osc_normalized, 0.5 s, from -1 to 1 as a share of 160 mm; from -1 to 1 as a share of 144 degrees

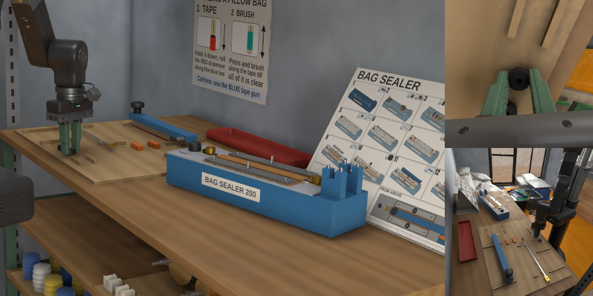R 442 130 27, 0 0 -100, -99 -12 0, 23. Base. Camera -607 -1275 461, 73 64 -24, 67 -75 4

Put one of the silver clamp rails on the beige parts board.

[-0.003, -0.008, -0.004, 0.000, 0.000, 0.000, 0.31, 0.000, 0.000, 0.000]
